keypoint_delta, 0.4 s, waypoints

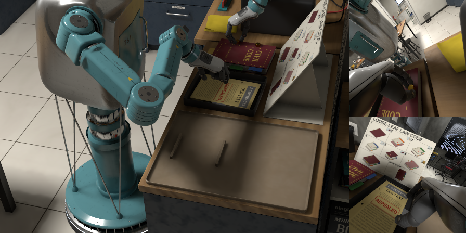R 76 1041 1470, 12 94 31, 93 0 -36, 37, tips 15 11 124, 15 82 126, 6 43 74. L 182 1096 1805, 0 100 1, 98 0 19, 14, tips 16 -33 123, 24 -63 125, 6 -62 125. Base. Camera 1143, -3 63 78, 100 5 0

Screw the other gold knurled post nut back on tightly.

R500499500504501499496501502t500500500i500501500m500500500 L501500500477501520518501481t501499500i500501500m500501500 B500500500
